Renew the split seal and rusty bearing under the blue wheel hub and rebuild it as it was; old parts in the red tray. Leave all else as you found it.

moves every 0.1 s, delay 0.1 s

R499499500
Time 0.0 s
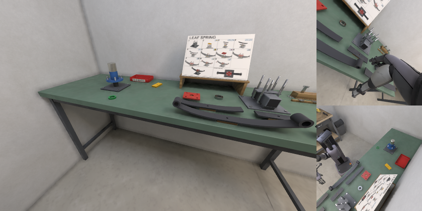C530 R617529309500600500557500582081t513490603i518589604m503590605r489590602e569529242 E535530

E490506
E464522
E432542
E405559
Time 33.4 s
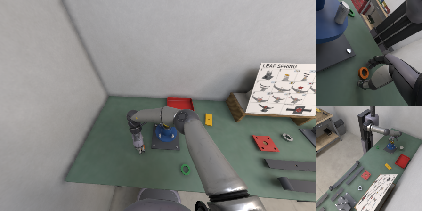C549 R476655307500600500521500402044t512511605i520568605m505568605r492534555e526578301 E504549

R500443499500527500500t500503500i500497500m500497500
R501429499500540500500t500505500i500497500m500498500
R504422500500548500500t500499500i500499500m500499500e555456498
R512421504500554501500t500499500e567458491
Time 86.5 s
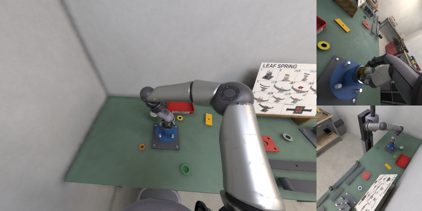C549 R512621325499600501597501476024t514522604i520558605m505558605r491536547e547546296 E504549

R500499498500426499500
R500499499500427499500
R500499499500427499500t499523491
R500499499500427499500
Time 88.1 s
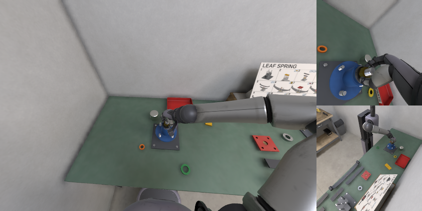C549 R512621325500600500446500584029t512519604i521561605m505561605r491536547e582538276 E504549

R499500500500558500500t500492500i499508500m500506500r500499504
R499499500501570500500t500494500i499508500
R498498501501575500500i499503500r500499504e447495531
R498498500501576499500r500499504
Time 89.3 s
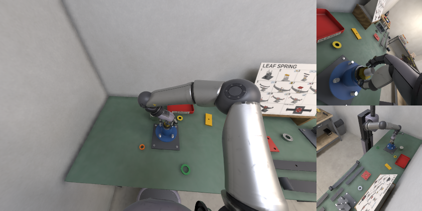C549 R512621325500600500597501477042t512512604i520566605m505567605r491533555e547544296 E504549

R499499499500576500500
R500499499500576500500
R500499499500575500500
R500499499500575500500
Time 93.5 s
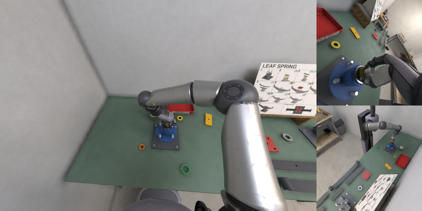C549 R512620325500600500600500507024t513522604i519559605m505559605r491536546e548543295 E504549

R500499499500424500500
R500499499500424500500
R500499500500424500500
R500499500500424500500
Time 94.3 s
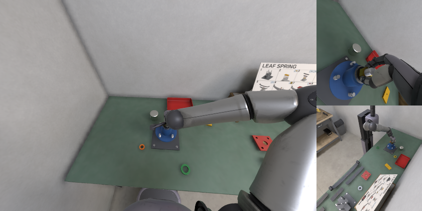C549 R512620325501600500475501597024t512522604i519558605m505559605r491536546e579538280 E504549

R499499500500453501500t500519494i499490498m500490497
R499499500500473501500t500507498i500497499m500496499
R499499500500490501500t500499500i500501500m500501500
R499500500500507500500t500498500i500502500m500502500
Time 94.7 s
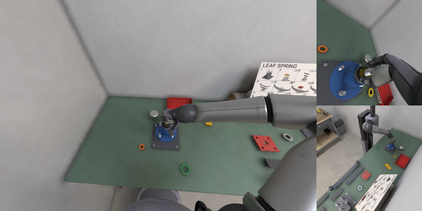C549 R512620325500600500438500578026t512520604i519559605m505560605r491536546e583538275 E504549

R499500500500521500500t500497500i500503500m500503500
R499500500500539500500t500497500i500504500m500504500
R499499500500554500500t500492500i500507500m500508500r500499504e477500520
R499499501501565500500i500504500m500506500r500497505
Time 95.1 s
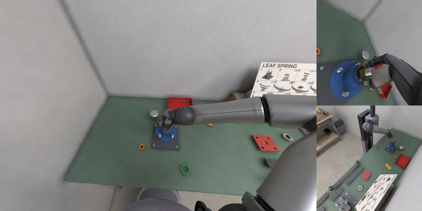C549 R512620325500600499470501595035t512517604i520564605m505565605r491536547e579538279 E504549

R498499500501570500500t500495500m500502500r500498506
R498499500501572499500r500499505
R499499500501572499500r500500504
R499499499501572499500
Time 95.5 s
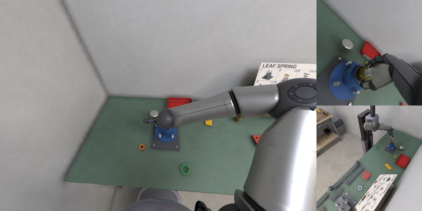C549 R512620325500600499539501592042t512512604i520566605m505567605r491534553e568537286 E504549

R499499499501572499500
R499499499501572500500
R499499499500571500500
R499499499500571500500
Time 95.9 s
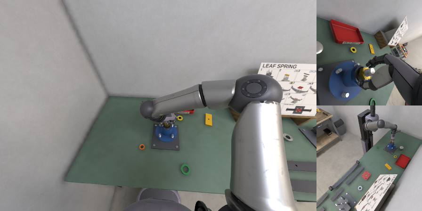C549 R512620326500600500595500532042t512512604i520566605m505567605r491534555e552539292 E504549

R499499499500571500500
R499500499500571500500
R500500499500571500500
R500500499500571500500
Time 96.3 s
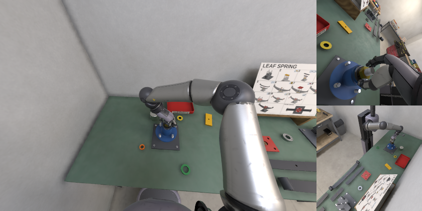C549 R512620325499600501583501444042t512512604i520566605m505567605r491534555e545548297 E504549

R500499499500571500500
R500499499500571500500
R500499499499571500500
R500499499499572500500e545511493
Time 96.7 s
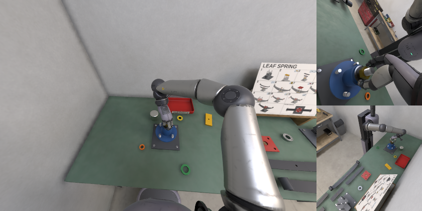C549 R512620325500600501515501401042t512512604i520566605m505567605r491534555e552551297 E504549

R500499499499572500500e556515488
R500499499500572500500e562516482
R500499499500571500500
R499499498500571500500
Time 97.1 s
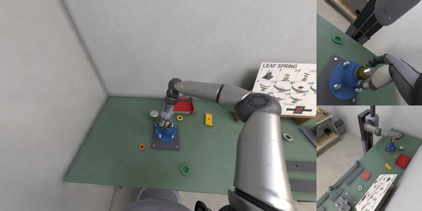C549 R512620325500600501445501416042t512512604i520566605m505567605r491534555e566554295 E504549

R498498498500568501500t501504500i500496500m500496500
R498498499500557501500t501512500i500489500m500488500
R498498499500543501500t500509500i500491500m500491500
R498499500499526501500t500507499i500497499m500497499
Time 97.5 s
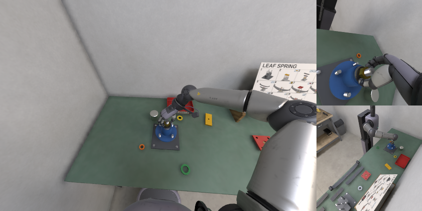C549 R512620325500600501402501481028t513519604i520559606m505559606r491534555e582550284 E504549

Rt501514496i499495498m500495497r500500498
Rt503524492i499490497m499490495
Rt504524492m499489496r500500497
Rt503525492i499487497m499487496
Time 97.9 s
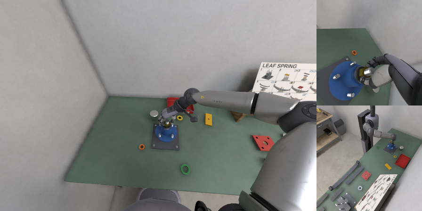C549 R512620325500600500400500492025t512521604i520558605m505559604r491534553e583549282 E504549

Rr500500498
Rt503525491r500500498
R499499499t503526490r500500498
R499499499501495500500
R499499499501486500500r500501498
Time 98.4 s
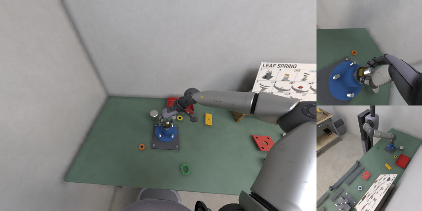C549 R512620325500600500400500490024t513521604i520558605m505558605r491534550e583549282 E504549

R499499499500470499500
R499499499500453499500
R498499499500439499500t503525491m500487495r500501498
R498499499500432500500
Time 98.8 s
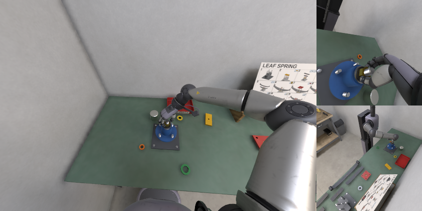C549 R512620325501600501415501448024t513521604i520558605m505559605r491535548e577554288 E504549

R499499499500429500500
R499499499500428500500
R499499499500428500500
R499499499499428499500
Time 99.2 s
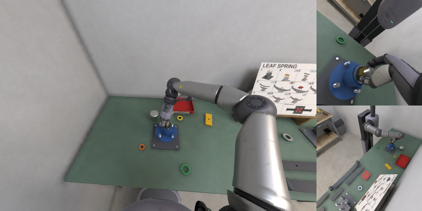C549 R512620325500600501481501402024t514521604i520558605m505558605r491536547e562557297 E504549

R499499499499429499500
R499499499500429499500e464483503
R499499499500428500500t501525491r500501500e467469496
R500499499500428500500e472462491
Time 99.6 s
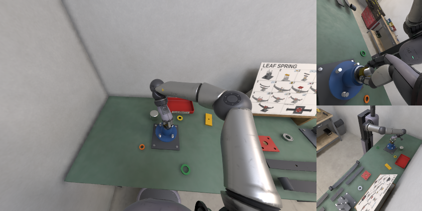C549 R512620325500600501559501419024t514521604i520558605m505558605r491536547e549554299 E504549

R500499500500428499500
R500499500500428499500
R500499500500428500500
R500499500499429500500
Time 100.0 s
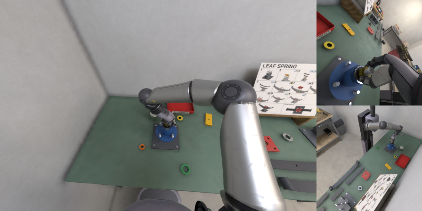C549 R512620325500600501598500480024t513521604i520558605m505558605r491536547e546545296 E504549

R500499500499429500500
R499499500500429500500
R499499500500428500500t500526490
R499499500500428500500
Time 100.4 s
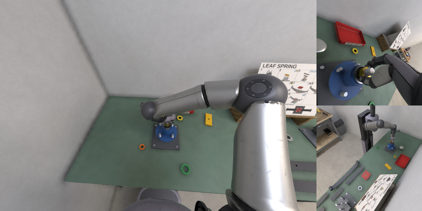C549 R512620326500600500581500558024t513521604i520558605m505558605r491536547e553539292 E504549

R499499500500428500500
R499499499500428500500
R499499499500429500500
R499500499500429500500
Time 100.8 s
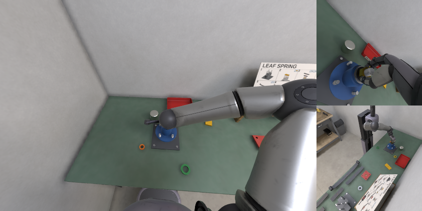C549 R512620325500600499501501600024t512521604i520558605m505558605r491536547e574537282 E504549

R499500499501436500500
R499500499501449500500
R499499500501467500500t501513496i499493498m500493498
Rt501500500i500499500m500499500
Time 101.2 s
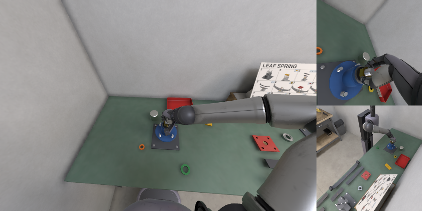C549 R512620325500600500442500581025t512521604i520558605m505559605r491536547e582537276 E504549

R499500500500499500500t500498500i500502500m500501500
R499500500500513500500t500498500i500503500m500503500
R499500499500530500500t500497500i500504500m500504500e497506508
R499500500500548500500t500492500i500507500m500508500r500499502
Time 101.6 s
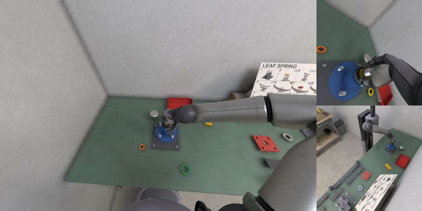C549 R512620325500600500449500586031t512518604i520561605m505562605r491536547e582538276 E504549

R499499500500561500500i500505500m500507500r500499504
R498498501501568500500t500495500m500504500r500499504
R498498500501571500500m500500499r500499505
R499499500501572500500m500499500r500499504e446499527
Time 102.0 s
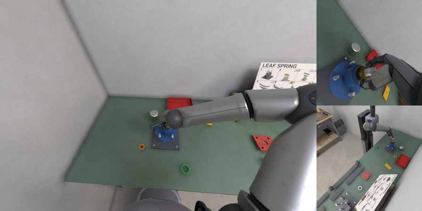C549 R512620325500600499520501598043t512512604i520566605m505568605r491535551e569536284 E504549

R499499499501572499500m500499500r500499504
R499500499501572499500
R499499499500571499500
R499499499500571500500
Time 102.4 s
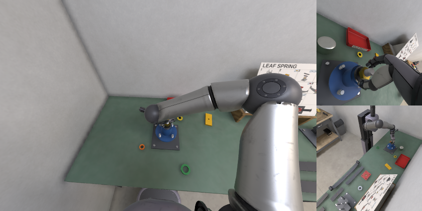C549 R512620326500600500580500560043t512511604i520566605m505567605r491534555e556537290 E504549

R499499498500571500500
R499500498500571500500
R499500499500571499500
R499499499500571500500
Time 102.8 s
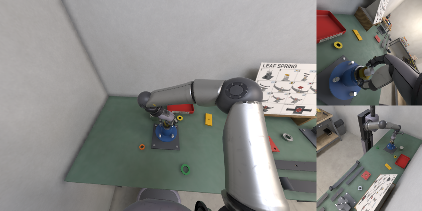C549 R512620325500600500596500471043t512511604i520566605m505567605r491534555e546545296 E504549

R500499499500571500500
R500499499500571500500
R500500499500572500500
R500499500500572500500
